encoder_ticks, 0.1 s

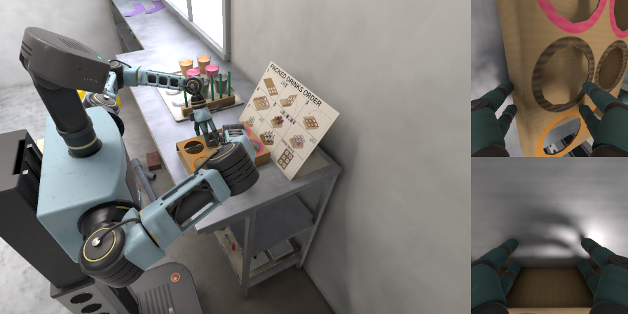R joints 105 -10 -124 74 -62 61 67, 439 92 905, 0 1 -100, -100 -9 0, 84, tips 18 -50 132, 19 50 131, -19 50 131, -19 -50 131. L joints 53 84 -63 111 -72 69 -64, 413 298 944, 4 -45 -89, 8 -89 45, 91, tips 19 52 132, 19 -55 131, -19 -55 131, -19 52 131. Torso joints 718. Base. Camera 177 -540 1698, 28 66 -70, 92 -38 1
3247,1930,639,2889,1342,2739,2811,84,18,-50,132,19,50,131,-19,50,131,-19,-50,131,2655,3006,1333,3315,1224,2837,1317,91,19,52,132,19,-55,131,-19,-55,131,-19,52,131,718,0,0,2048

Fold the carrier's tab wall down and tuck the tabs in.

3246,1928,640,2886,1343,2740,2811,84,18,-50,132,19,50,131,-19,50,131,-19,-50,131,2652,2998,1331,3320,1218,2828,1327,76,19,52,132,19,-50,132,-19,-50,131,-19,51,131,718,0,0,2048
